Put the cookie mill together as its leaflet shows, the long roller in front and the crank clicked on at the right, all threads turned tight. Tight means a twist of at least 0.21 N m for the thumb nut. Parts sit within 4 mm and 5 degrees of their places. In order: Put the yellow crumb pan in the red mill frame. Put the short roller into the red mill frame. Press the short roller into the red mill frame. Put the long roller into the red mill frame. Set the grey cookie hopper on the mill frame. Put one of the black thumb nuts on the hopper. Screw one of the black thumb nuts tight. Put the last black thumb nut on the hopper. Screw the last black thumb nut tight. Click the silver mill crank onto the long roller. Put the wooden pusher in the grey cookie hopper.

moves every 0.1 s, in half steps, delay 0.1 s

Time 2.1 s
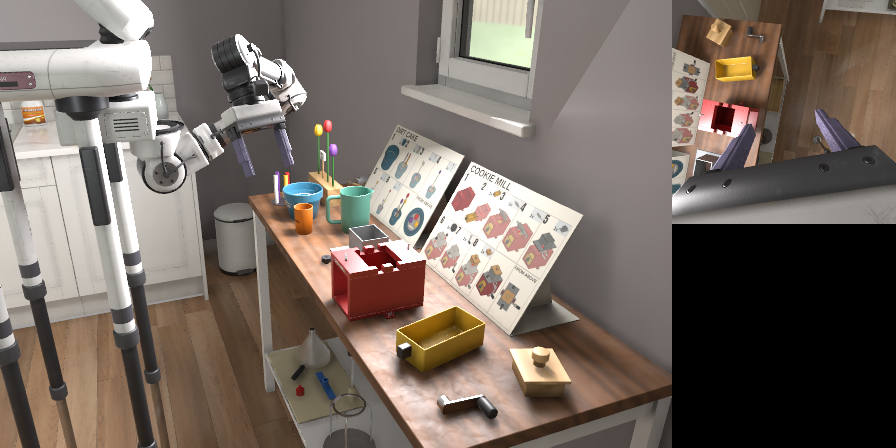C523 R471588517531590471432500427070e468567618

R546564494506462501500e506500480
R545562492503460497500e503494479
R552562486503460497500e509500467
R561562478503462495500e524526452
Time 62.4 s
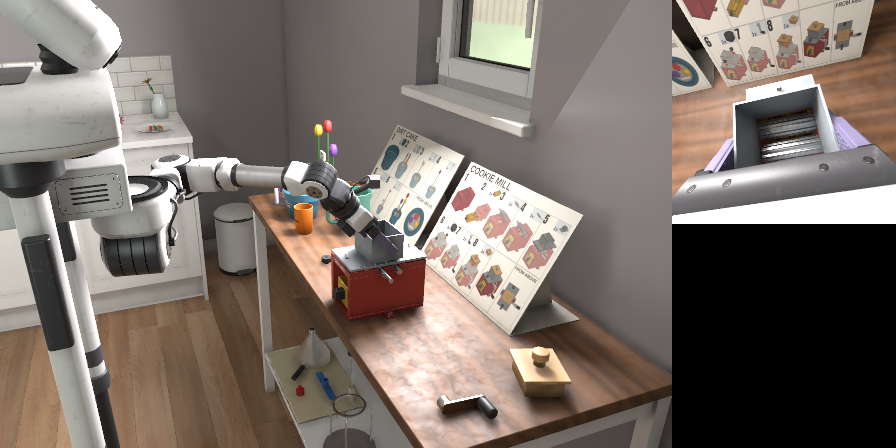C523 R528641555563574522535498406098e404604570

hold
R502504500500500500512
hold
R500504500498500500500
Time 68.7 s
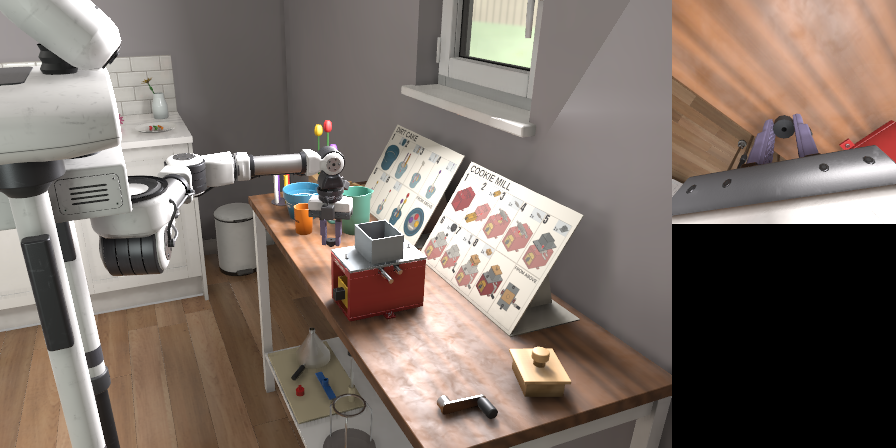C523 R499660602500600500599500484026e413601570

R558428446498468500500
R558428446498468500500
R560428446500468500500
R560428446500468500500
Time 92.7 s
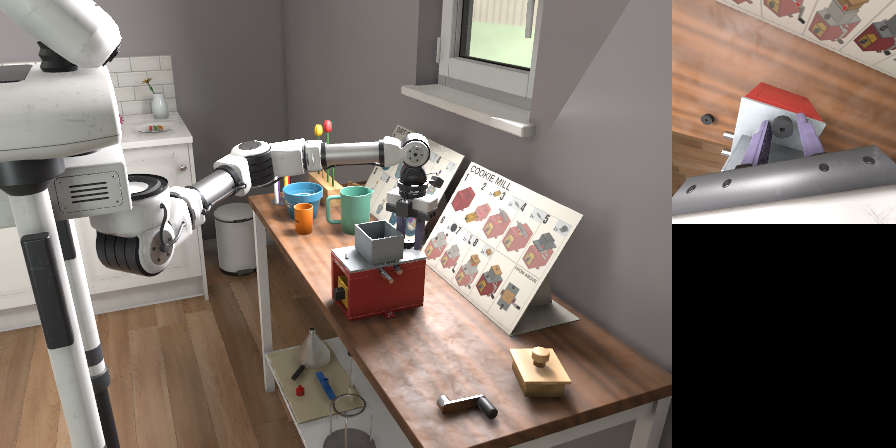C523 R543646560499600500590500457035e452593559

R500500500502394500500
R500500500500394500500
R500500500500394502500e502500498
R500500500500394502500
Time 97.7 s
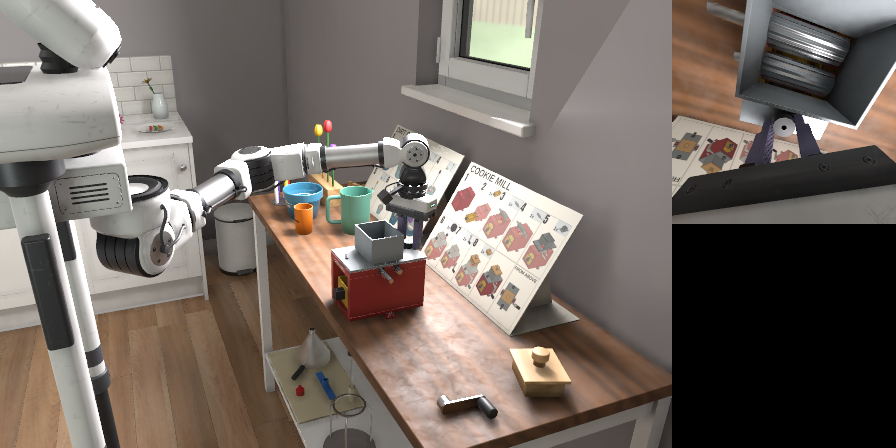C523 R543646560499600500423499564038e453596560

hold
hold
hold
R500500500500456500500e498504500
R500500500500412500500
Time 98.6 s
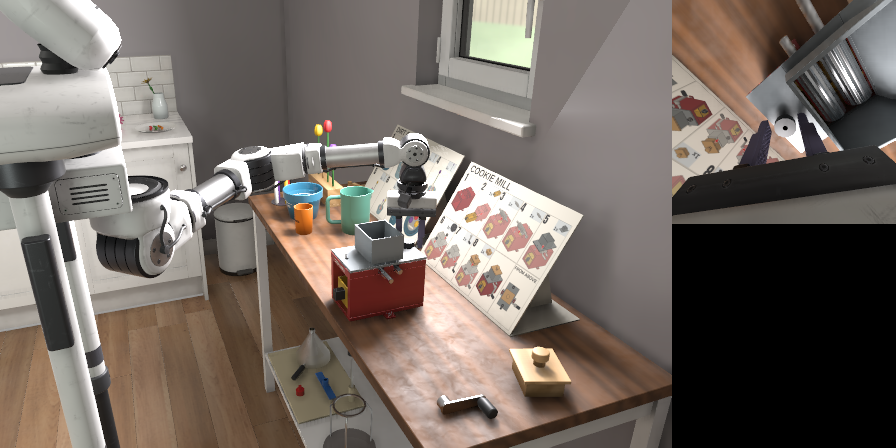C523 R543646560499600500401499489038e453596559

R500500500500394500500e496504501
R500500500502394500500
R502500500502394500500
R500494500500402500500
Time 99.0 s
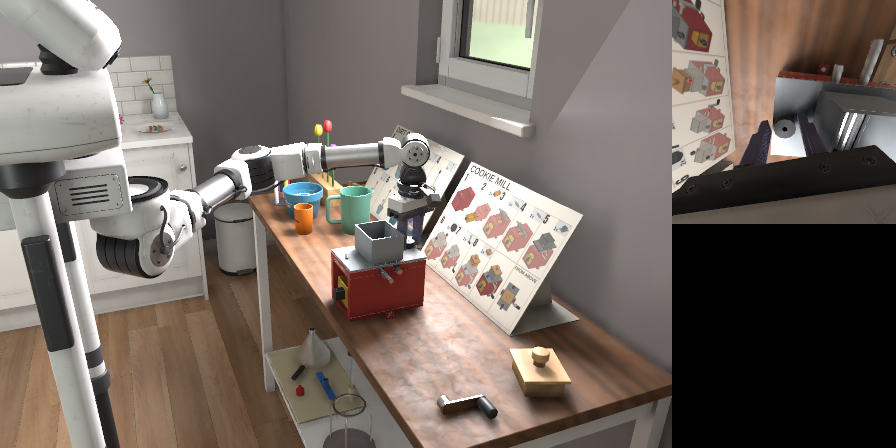C523 R543646560499600500430499429038e453596560

R500472500500438500500
R496444501500476500500
R487420507500488500500
R475412516500482500500
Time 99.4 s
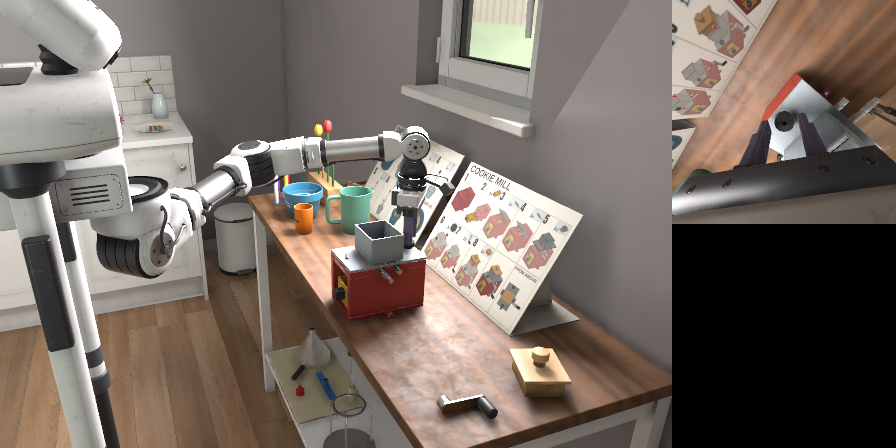C523 R543638560500600500471500404038e452590559

R461428527500472500500
R450454534500466500506
R446478534500464502500
R446492534500462502500
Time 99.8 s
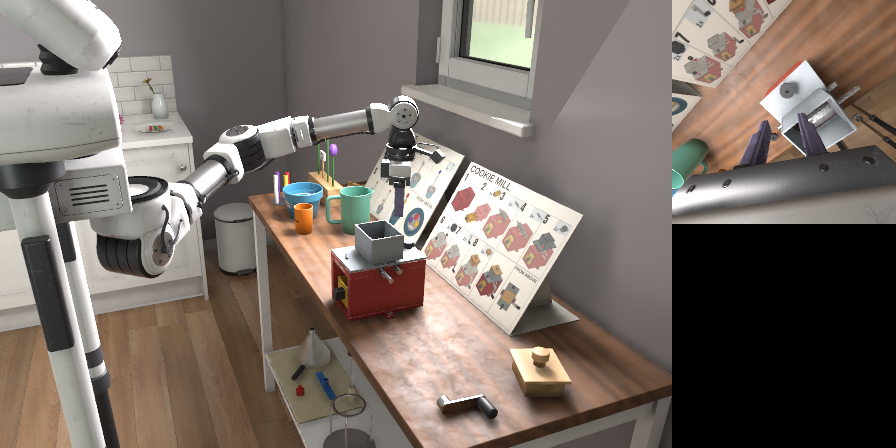C523 R535625565500600500489500401038e446584560

R448502534500462500500
R448510534500462500500
R446522534500462500500
R446536534500462500500e447522520
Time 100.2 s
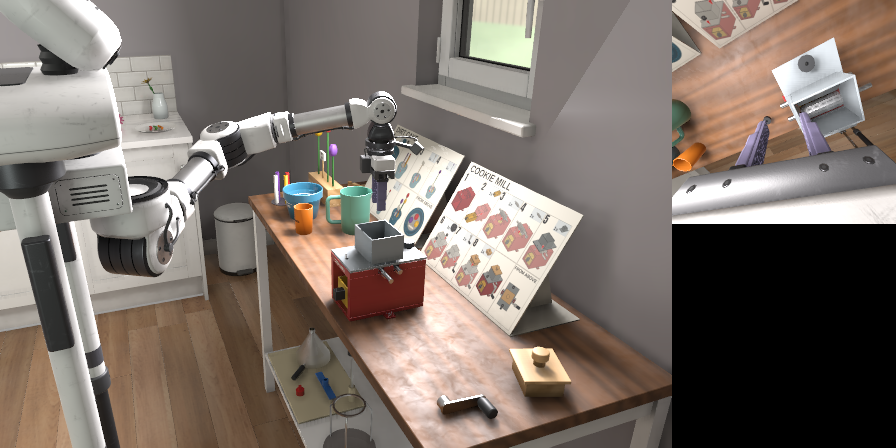C523 R522625573500600500521500402044e432584565

R446556534500462500500
R448574534500464500500
R452588533500466500500
R456592530500466500500
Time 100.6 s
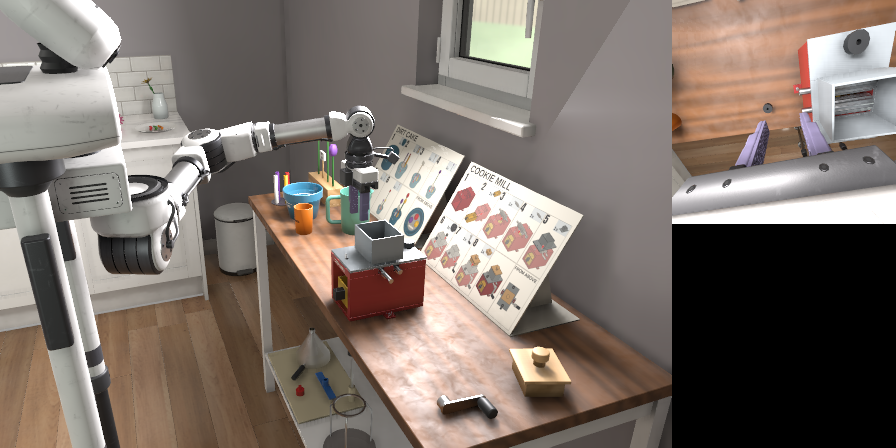C523 R511638581500600500547500412044e420592569

R457592528500468500500
R461588527500472500500
R468572521500478500500
R475552516500484500500
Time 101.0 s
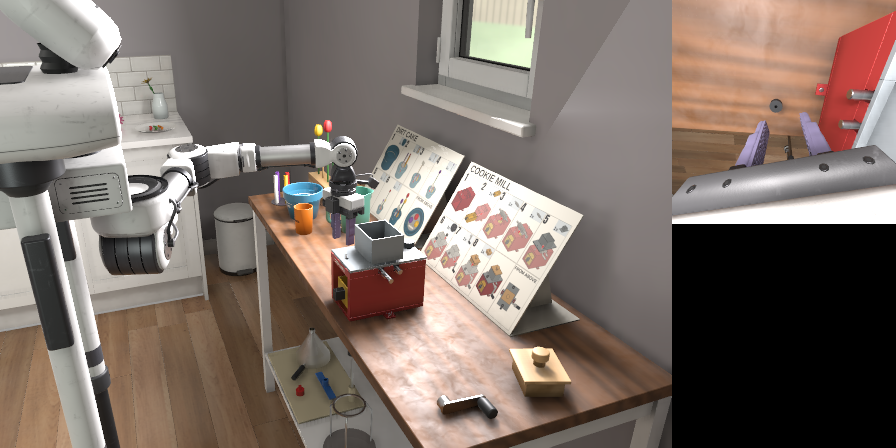C523 R502658587500600500565500424044e412600570

R488526509500490500500
R495508503
R500500500
hold
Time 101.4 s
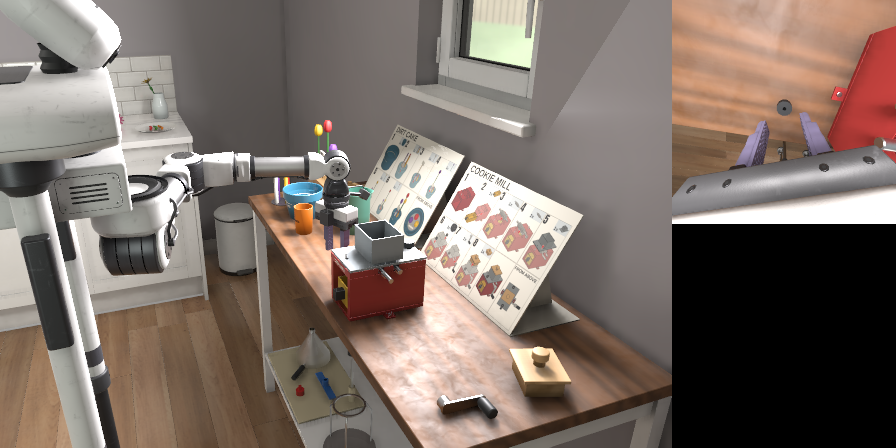C523 R500663588500600500570500429044e410602570

R502504500
R502526500
R502548500
R502556500
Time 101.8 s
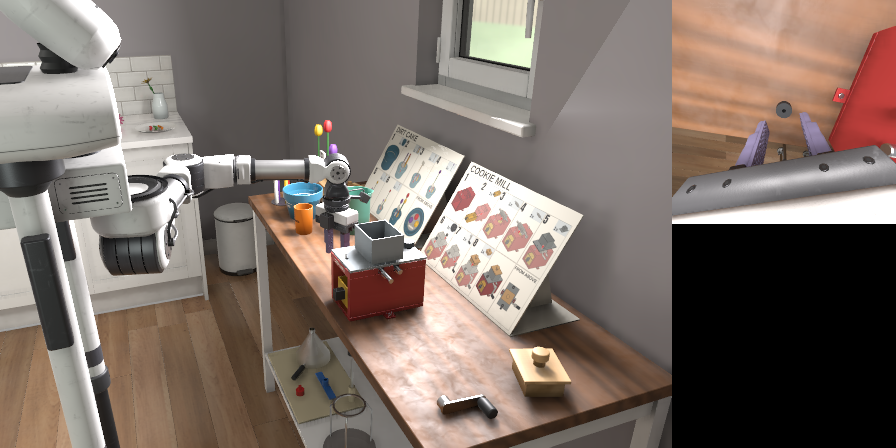C523 R500668588500600500570500428044e411605570

R502552500
R502544500
R500536502
R500520500
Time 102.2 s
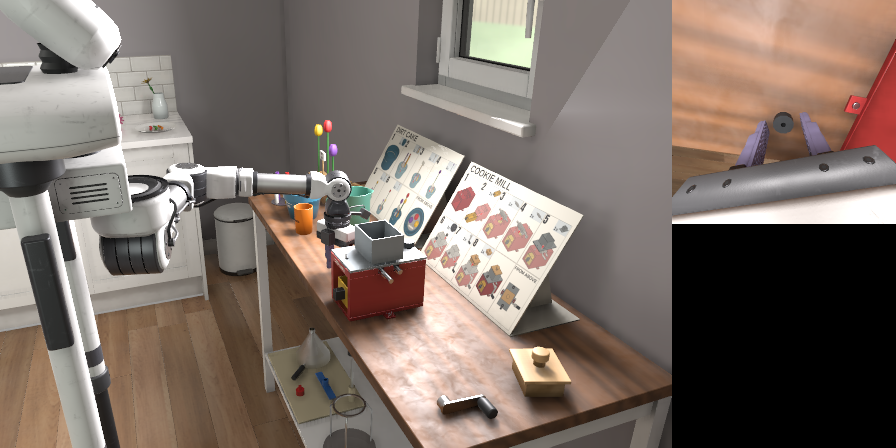C523 R500677588500600500570500428044e411608570

R500508500
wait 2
R500500500500500500460
R500500500500500500460
R500500500500500500460
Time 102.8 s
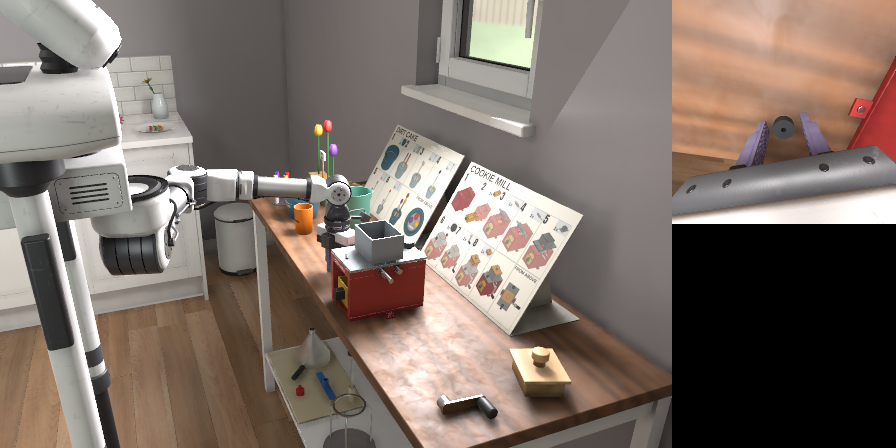C523 R501679588500600500570500428044e412610570

R500500500500500500460
R500500500500500500473
hold
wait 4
R500474498
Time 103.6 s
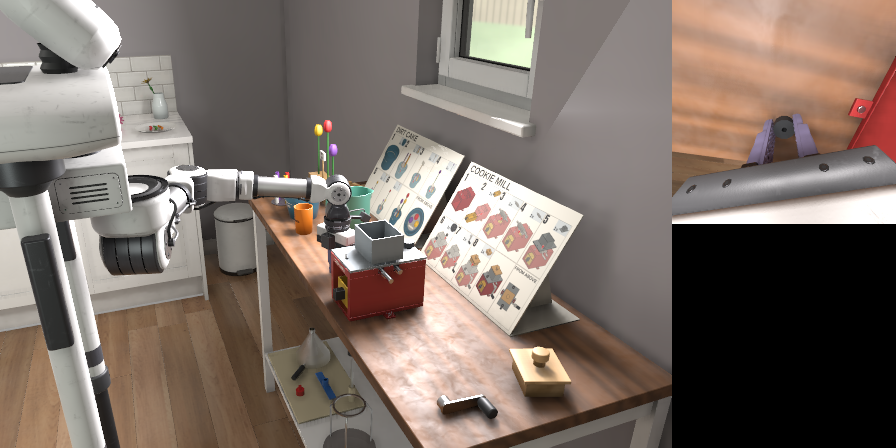C523 R501679588500600500570500428025e412610570

R500444498500498500500
R500420492500494500500
R501410485500488500500e500460500
R503406475500482500500e498458498
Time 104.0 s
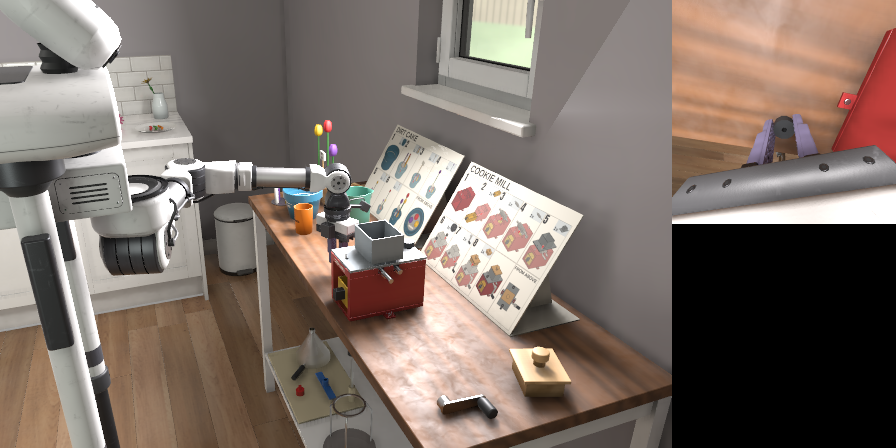C523 R501666587500600500572500431025e411602570

R503404467500474500500e502456498
R505406460500468502500e503452495
R505414456498466502500e507454494
R506422454498464500500e505454493
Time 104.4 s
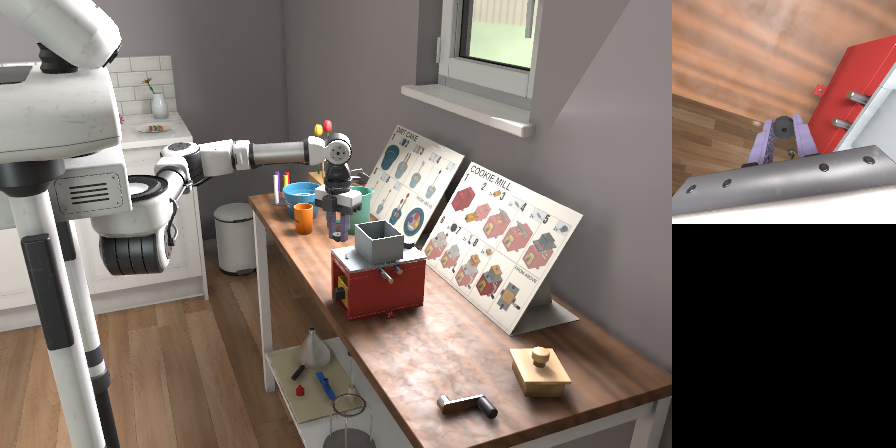C523 R501646580500600501585500447025e411593569

R507430456498464500500e507456492
R506438454500464500500e508462492
R506448454500464500500
R507460456500464500500
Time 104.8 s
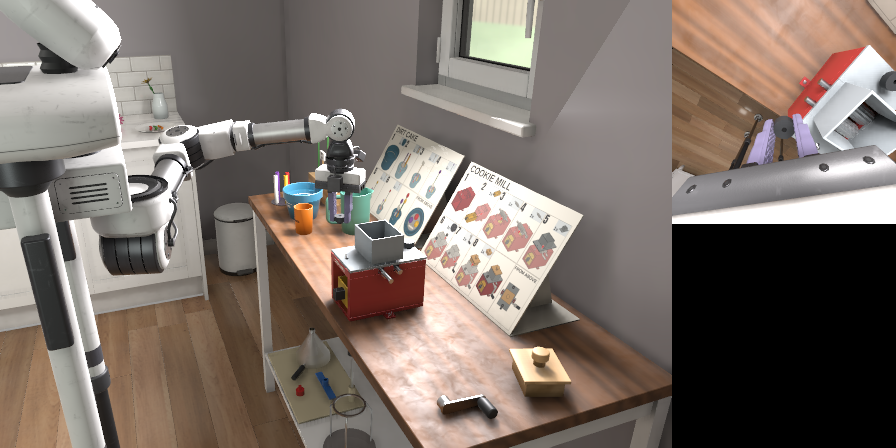C523 R503633571500600500595500468025e412586568

R507472456498464500500
R506484454498464500500
R504494454500464502500
R505502456500464502500
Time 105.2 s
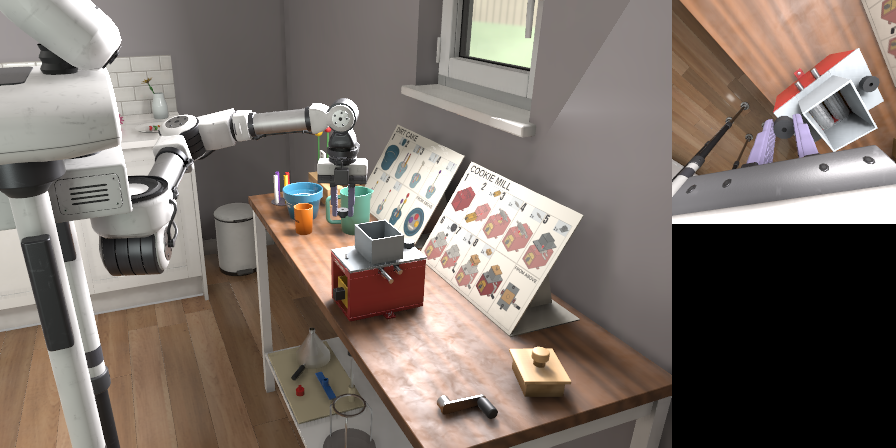C523 R504626560500600500600500498025e414579566

R507512456500464500500
R507524456500464500500
R505534460500468500500
R503540469500474500500
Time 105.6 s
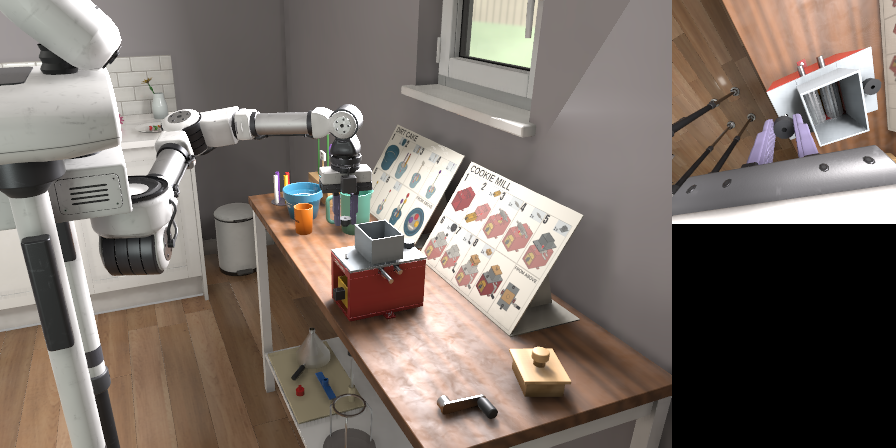C523 R505629551500600500597500524025e416577566

R503538477500480498500
R501524487
hold
hold
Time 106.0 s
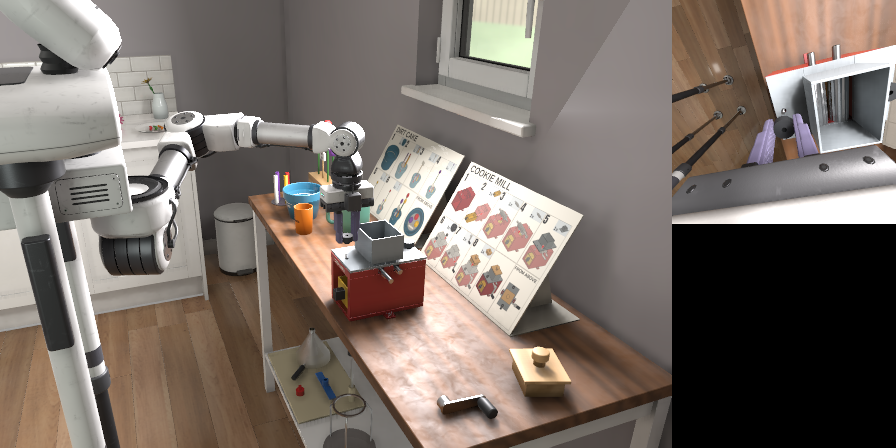C523 R506636546500600500593500535025e416579566

R500498500
hold
hold
R498516500500498502500
R498532500
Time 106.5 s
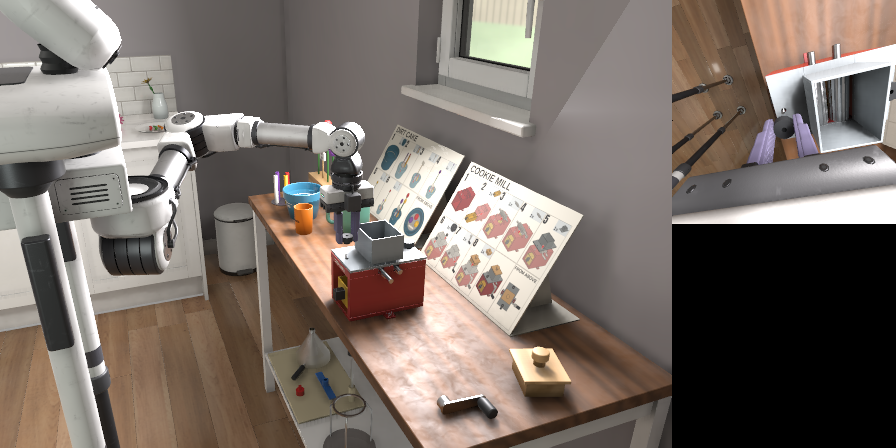C523 R506637546500600500593500536025e417579566

R498534500
R500524500
R500520500e501518506
R500518500e501514504
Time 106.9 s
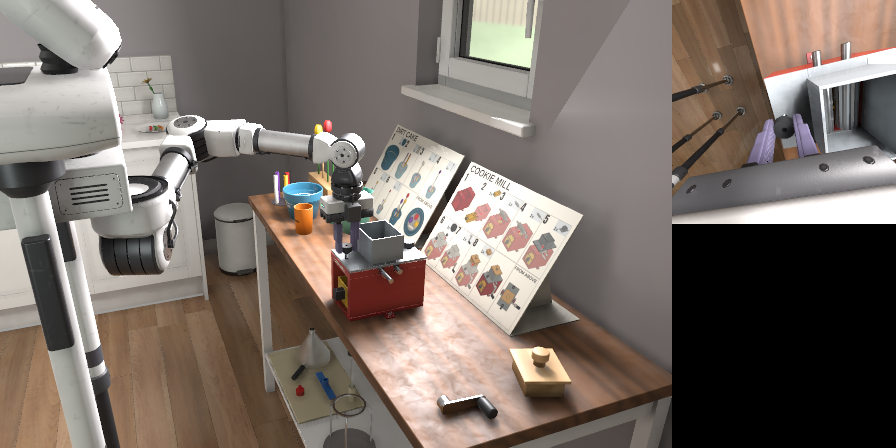C523 R505643546500600500593500536025e417582567

Re500508502
hold
hold
hold
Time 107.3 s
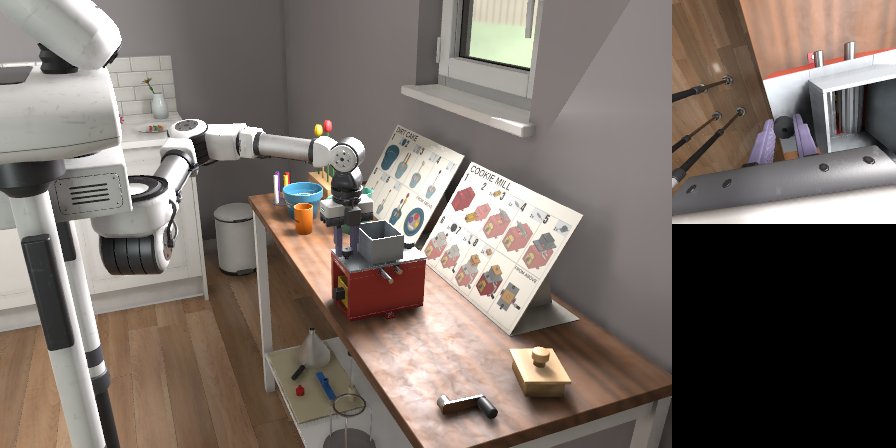C523 R505644547499600500593500536025e417583567

R500506500
R500512500500508500500
R500510500498544500500
R502506498498582500500
R502506498498602500500
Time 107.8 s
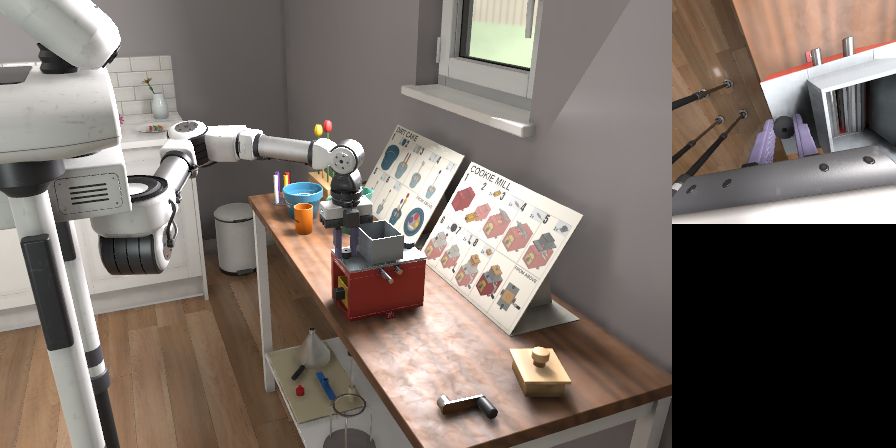C523 R505645547500600500599500516025e417585568

R502504498498608500500
R500504498498608500500
R500504498498608500500
R500504498498608500500
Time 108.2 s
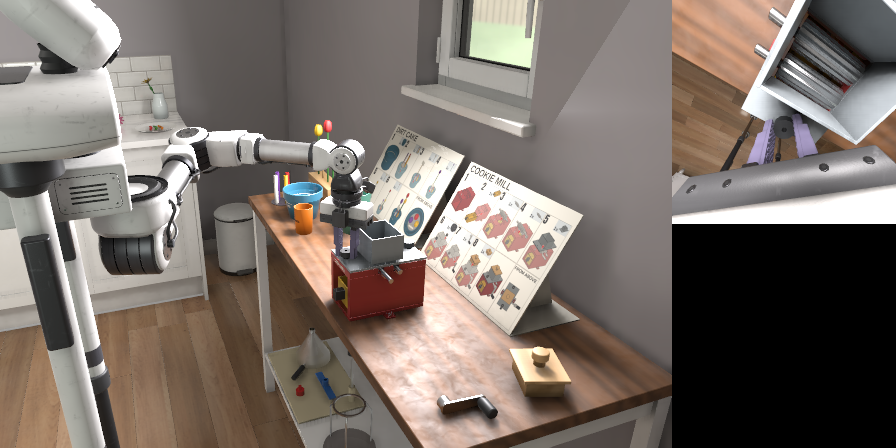C523 R505645547500600501581500442025e417589569

R500504498498608500500
R500504498497608503500
R498504500497608503500
R498504500498606500500
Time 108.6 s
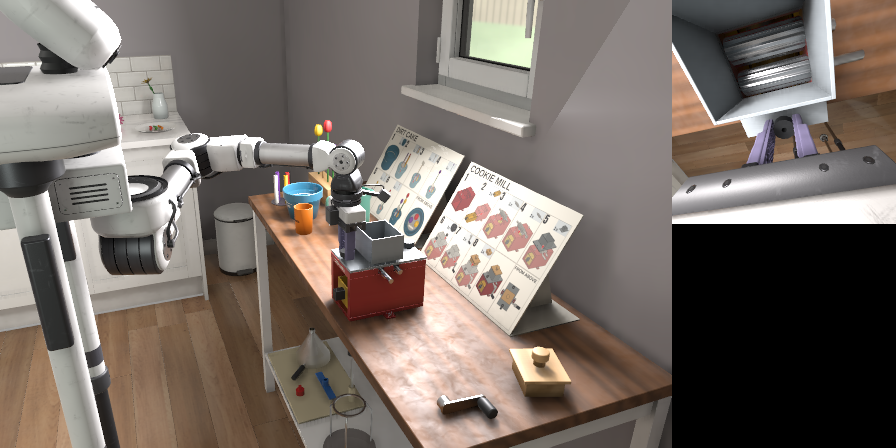C523 R506645546500600501516501401025e418593569

R498504500498606500500
R498504500498608502500
R498504500498608502500e505526503
R498504502498608502500
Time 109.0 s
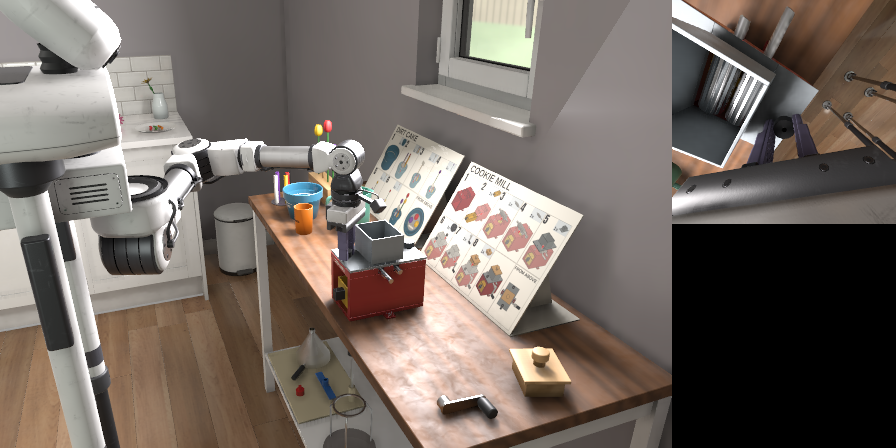C523 R506645546500600501441501419025e418596570

R498504502498608502500
R498504502498606502500
R498504502498606502500
R501504504498608502500
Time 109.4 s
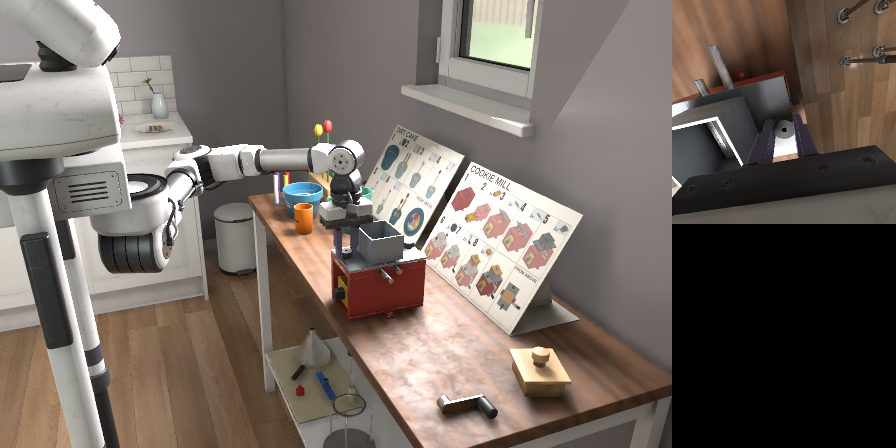C523 R505645546501600500401501484025e418599570

R501504504498608502500
R501504504500608502500
R501504504500608502500e500480498
R503504503500606500500
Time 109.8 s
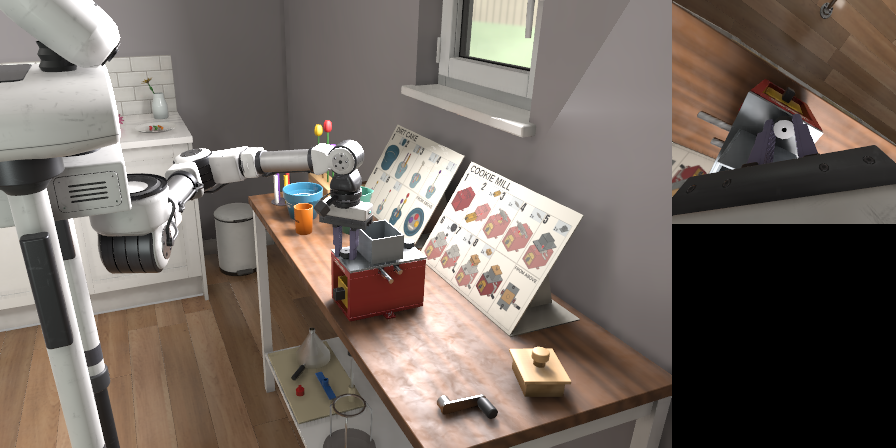C523 R505645546500600500419500559025e418599570

R503504503500606500500
R503504503500608500500
R502504502498600500510
R502504502498564500500
